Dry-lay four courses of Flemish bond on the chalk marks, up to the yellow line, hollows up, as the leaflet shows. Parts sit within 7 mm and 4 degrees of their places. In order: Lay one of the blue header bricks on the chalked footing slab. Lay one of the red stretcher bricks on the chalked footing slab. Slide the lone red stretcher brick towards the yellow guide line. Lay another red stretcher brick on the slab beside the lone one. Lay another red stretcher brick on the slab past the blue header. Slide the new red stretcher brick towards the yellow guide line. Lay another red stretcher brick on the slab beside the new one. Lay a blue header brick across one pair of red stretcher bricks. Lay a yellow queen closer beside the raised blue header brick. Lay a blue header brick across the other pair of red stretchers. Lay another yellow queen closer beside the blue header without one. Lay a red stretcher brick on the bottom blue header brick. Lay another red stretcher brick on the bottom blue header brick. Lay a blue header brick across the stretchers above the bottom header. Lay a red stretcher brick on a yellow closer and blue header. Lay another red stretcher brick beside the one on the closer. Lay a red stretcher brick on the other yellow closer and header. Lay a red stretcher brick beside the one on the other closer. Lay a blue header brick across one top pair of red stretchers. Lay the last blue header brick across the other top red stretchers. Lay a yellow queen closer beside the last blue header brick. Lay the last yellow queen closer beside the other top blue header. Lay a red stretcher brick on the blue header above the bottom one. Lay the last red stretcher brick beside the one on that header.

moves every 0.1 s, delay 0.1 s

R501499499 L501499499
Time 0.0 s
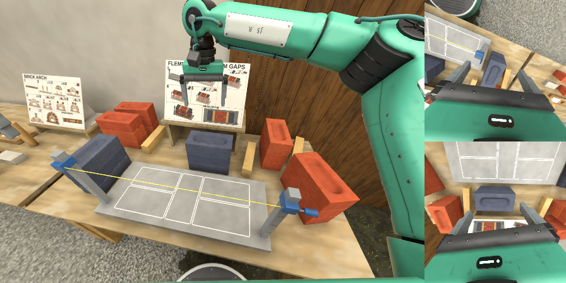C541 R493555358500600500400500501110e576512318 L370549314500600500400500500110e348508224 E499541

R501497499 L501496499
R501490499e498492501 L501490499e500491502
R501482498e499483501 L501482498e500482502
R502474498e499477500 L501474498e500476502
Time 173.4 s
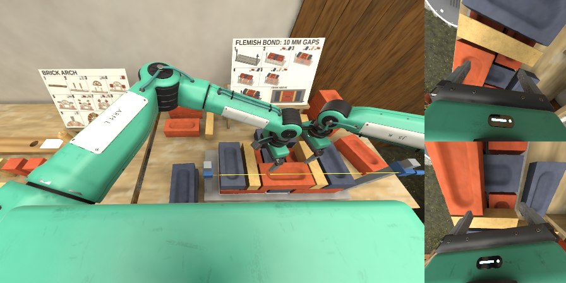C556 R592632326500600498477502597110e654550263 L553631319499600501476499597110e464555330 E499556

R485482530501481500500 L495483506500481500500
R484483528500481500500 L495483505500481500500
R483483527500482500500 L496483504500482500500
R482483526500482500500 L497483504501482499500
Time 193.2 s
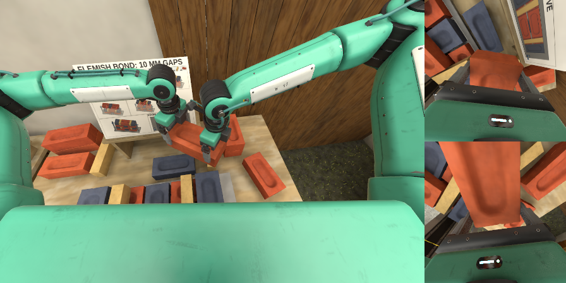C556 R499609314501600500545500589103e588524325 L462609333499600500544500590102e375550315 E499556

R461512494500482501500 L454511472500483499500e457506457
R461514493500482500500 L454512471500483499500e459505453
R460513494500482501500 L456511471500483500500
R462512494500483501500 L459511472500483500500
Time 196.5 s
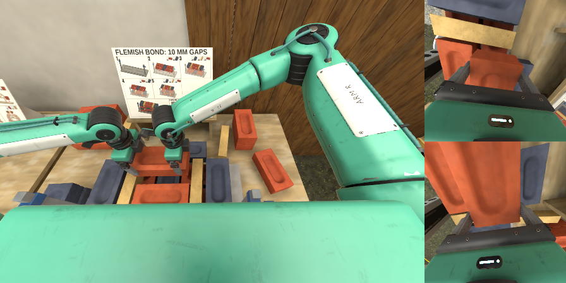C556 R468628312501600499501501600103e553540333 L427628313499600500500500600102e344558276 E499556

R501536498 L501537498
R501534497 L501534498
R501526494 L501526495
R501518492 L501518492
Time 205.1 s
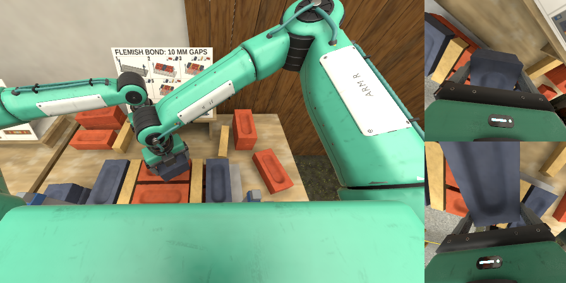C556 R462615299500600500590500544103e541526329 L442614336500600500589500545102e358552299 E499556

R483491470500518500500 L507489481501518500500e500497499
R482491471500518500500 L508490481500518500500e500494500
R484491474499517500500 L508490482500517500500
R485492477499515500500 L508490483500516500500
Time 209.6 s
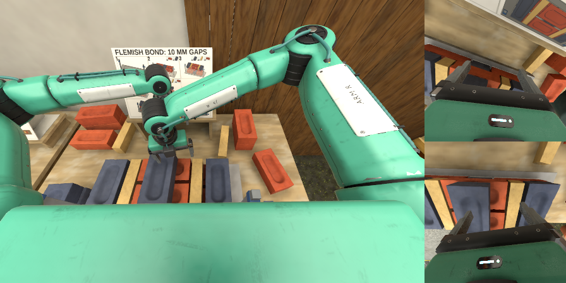C556 R465618311500600500598500520110e551538333 L456617351499600501598500521110e372553313 E499556

hold
hold
hold
B500500496
B500500485
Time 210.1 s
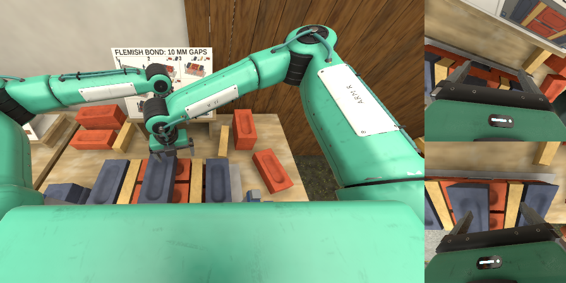C556 R465618312500600500598500520110e552538333 L456617352500600500598500521110e373554314 E499556

B500500469
B500500454
B500500442
B500500433
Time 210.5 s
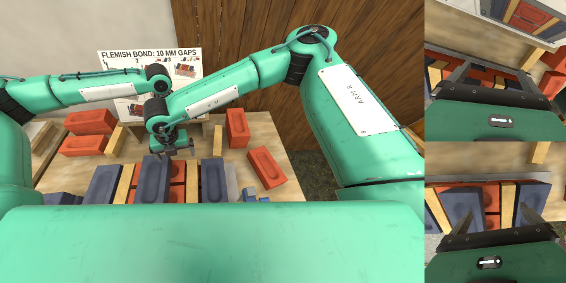C556 R466618312500600500598500520110e553538333 L456617352500600500598500521110e373554314 E499556

R501499499 B500501429
B500501428
B500500434
B500500443
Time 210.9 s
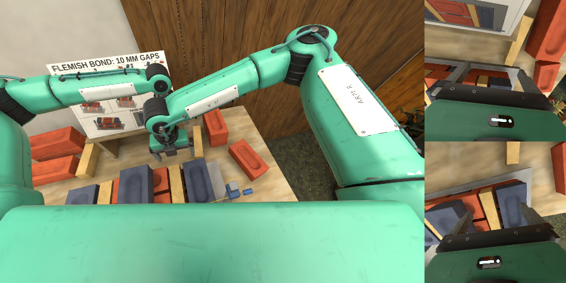C556 R465618312500600500598500520110e552538333 L456617352499600500598501521110e373554314 E499556

B500500454
B500500470
B500500486
hold
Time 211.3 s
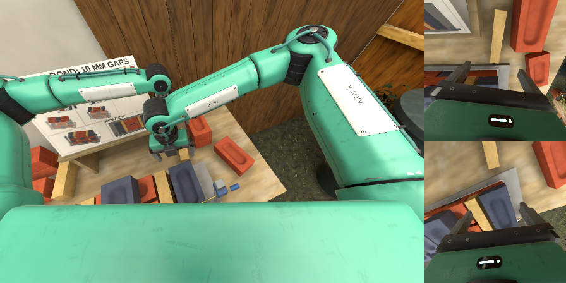C556 R465618312500600500598500520110e552538333 L456617352499600500598501521110e372553314 E499556

hold
hold
L502499499
hold
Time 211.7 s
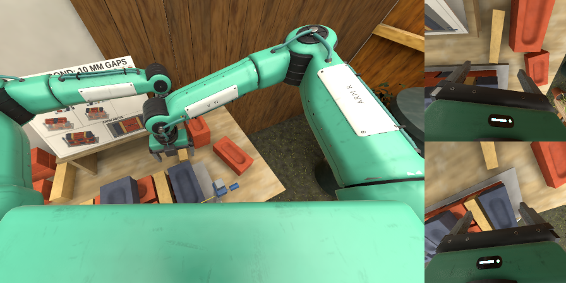C556 R465618312500600500598500520110e552538333 L456617352500600500598500521110e373554314 E499556

hold
hold
R504501506500499500500 L502501506500499500500
R507504516500498500500 L505504515500498500500
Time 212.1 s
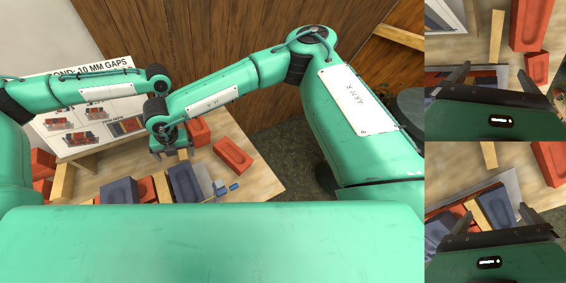C556 R466618313500600500598500520110e553539333 L456617353500600500598500521110e374554314 E499556

R512508530500497500500 L508508528500497500500
R516512540500496500500 L510512538500496500500
R517514546500495501500 L510514544500495500500
R516515548500495501500 L509515546501495500500e529508518
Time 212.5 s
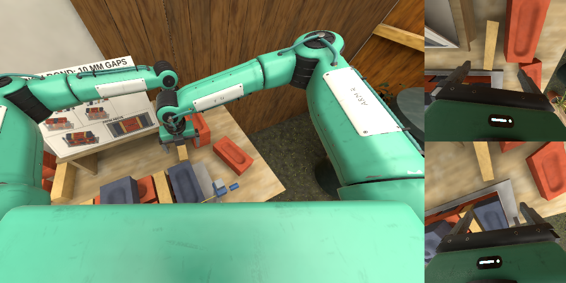C556 R471623328500600500597500526110e560543334 L460622368500600499596500527110e382557320 E499556

R515515550500495500500 L508515547501494500500e531506518
R515515549501494500500 L507515547501494500500
R515515550501494500500 L507515548501495500500
R514514549501495500500 L507514546501495501500
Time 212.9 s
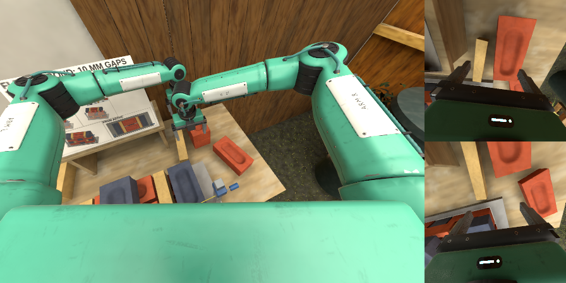C556 R477629346500600499594500533110e565547334 L463627385500600499594500534110e391559325 E499556

R513514544500496500500 L506513542501495501500
R511511538501496500500 L505512536501496500500
R508508527501497500500 L504508526501497500500
R505505519 L503505518
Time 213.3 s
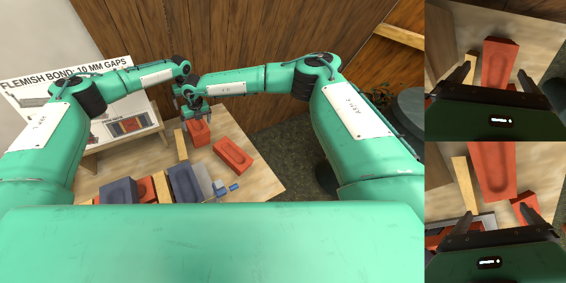C556 R482634364500600499592500539110e566552333 L465633402500600499592501539110e406563330 E499556

R503503512500499500500 L501502511501499500500
R502502507 L501501507501499500500
L501500503
hold
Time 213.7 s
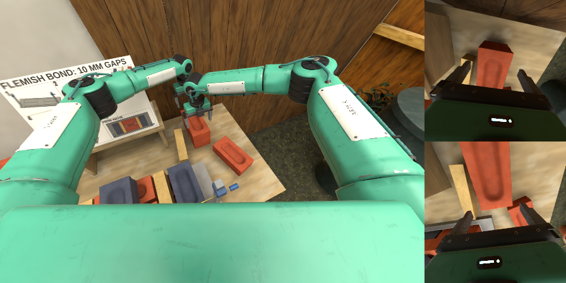C556 R483636369500600499592500540110e565554334 L466635407500600499591500541110e412565331 E499556

hold
hold
R500506499 L500506498e505502501
R500515499501500501500 L500515498e508508501
R501527498 L500527498e510515500
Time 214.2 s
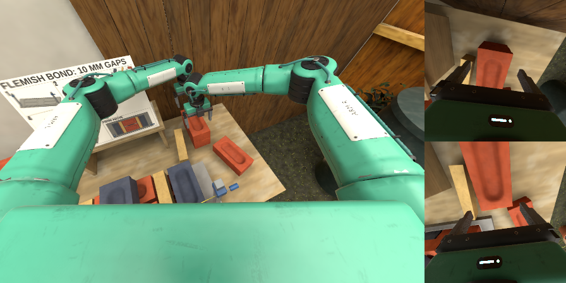C556 R483638369500600499592500540110e565556334 L466637407500600500591500541110e413566332 E499556

R501533499 L500534498e511519499
R500533498 L500533497
R500525499 L501525498
R501517499 L501517498
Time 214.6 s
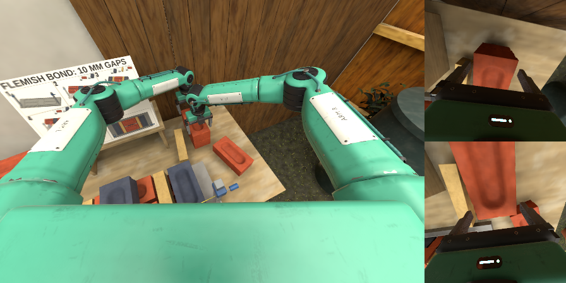C556 R483650369499600500592501540110e563562333 L465649406500600500591500541110e415572331 E499556

R501512498 L501511499
L500505499
R500501499
hold
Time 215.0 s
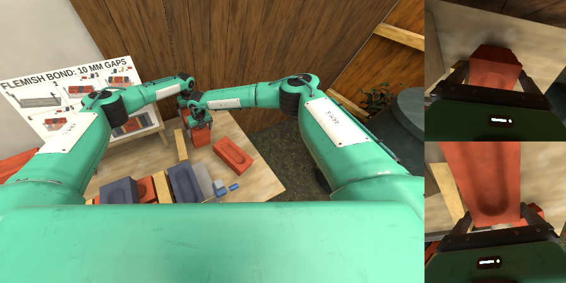C556 R483656369499600500592501540110e562565333 L465655406500600500591500541110e417575331 E499556

R501499499500500500460 L500498499500500500460
R501499499500500500460 L500499499500500500460
R501499499500500500460 L501499499500500500460
R500499499500500500490 L501499499500500500490
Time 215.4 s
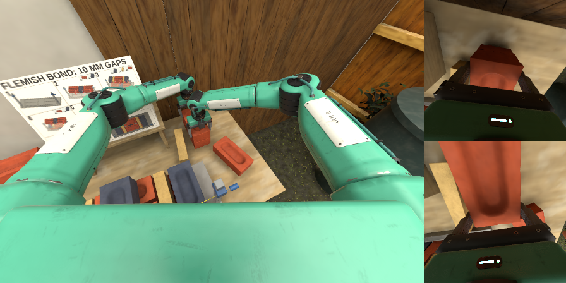C556 R483656369499600500592501540103e562566333 L465655406500600500591500541102e417575331 E499556

R500499499500500500490 L501499499500500500490
R500499499500500500490 L501499499500500500490
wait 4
R500493499 L501492499
R500486499 L501486499
R500476499 L501476499
R501470498 L501469498
